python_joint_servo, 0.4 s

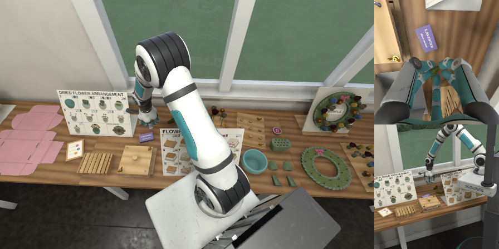R joints -5 39 108 -5 26 98, 600 42 157, 13 -3 -99, 4 -100 3, 22, tips 0 -19 146, 19 -5 146, 11 16 146, -11 16 146, -19 -6 146. Torso joints 807. Base. Camera 6 150 943, 49 -30 -82, -52 -86 0
arm.servo_j([-0.094, 0.680, 1.881, -0.092, 0.451, 1.706])
arm.gripper.move(0.022)
arm.move_thumb(0.000, -0.019, 0.146)
arm.move_index(0.019, -0.005, 0.146)
arm.move_middle(0.011, 0.016, 0.146)
arm.move_ring(-0.011, 0.016, 0.146)
arm.move_little(-0.019, -0.006, 0.146)
torso.move(0.807)
base.move(0.000, 0.000, 0.000)

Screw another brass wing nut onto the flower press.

arm.servo_j([0.067, 0.615, 1.837, -0.206, 0.479, 1.000])
arm.move_little(-0.019, -0.005, 0.146)
